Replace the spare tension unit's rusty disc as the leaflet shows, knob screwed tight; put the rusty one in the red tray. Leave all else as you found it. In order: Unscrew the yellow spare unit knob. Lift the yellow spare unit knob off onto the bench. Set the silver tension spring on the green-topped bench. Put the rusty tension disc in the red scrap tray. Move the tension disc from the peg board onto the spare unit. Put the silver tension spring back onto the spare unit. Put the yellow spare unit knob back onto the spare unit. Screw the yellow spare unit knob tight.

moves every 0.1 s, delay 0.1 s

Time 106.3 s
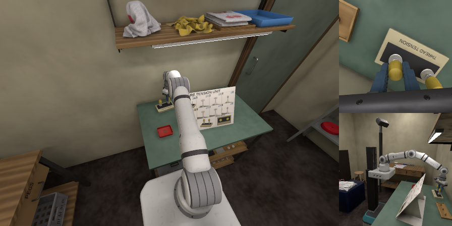C548 R499685453500600500443500418024e512590368 E482548

R500500499500448500500
R500499499500445500500
R500499500500445500500
R500500500500444500500
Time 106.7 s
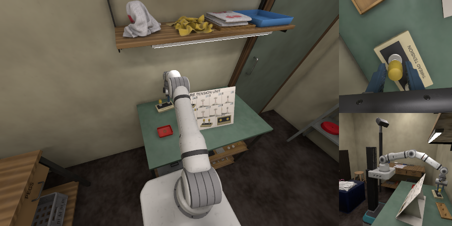C548 R499685453500600500511500401034e512589368 E482548

R500500500500444500500
R500499500500445500500
R500499500499445500500
R500500500499444500500
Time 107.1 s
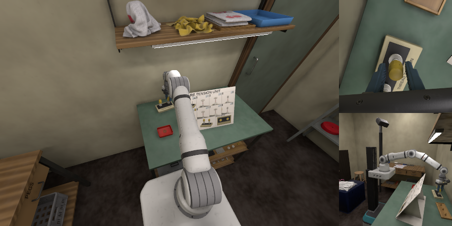C548 R499685453500600500581500441034e512589368 E482548

R500500500500444500500
R501500499500445500500
R501499499500445500500
R500500500500445500500
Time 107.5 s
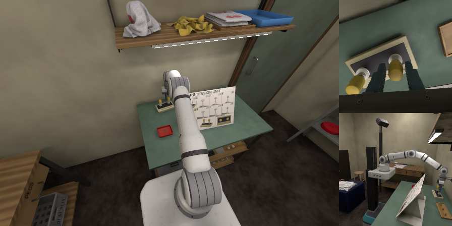C548 R499685453500600500598500520034e512589368 E482548

R500500500500445500500
R500500500500444500500
R500499500500444500500
R500499500499445500500
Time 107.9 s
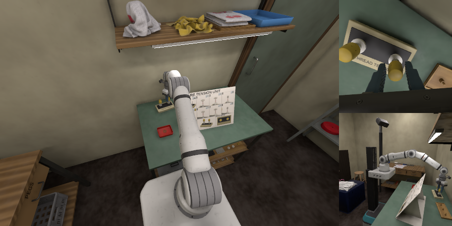C548 R499685453500600500552500586034e512589368 E482548

R500500499500445500500
R500500499500445500500
R500499500500445500500
R500500500500444500500
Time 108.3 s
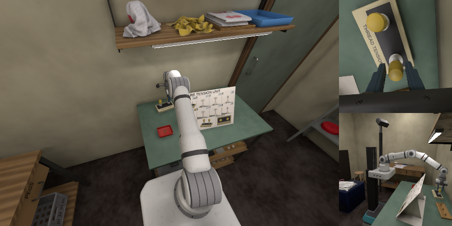C548 R499685453500600500473500596034e512589368 E482548

R500500500500444500500
R500499500500445500500
R500499500500445500500
R500500500500448500500
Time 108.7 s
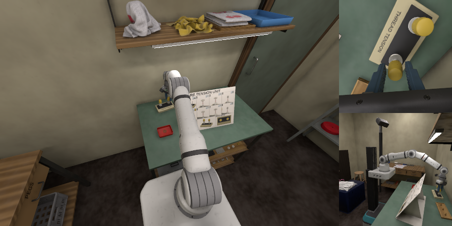C548 R499685453500600500411500545034e512590368 E482548

R500500500500467500500
hold
hold
R500500499500500500466
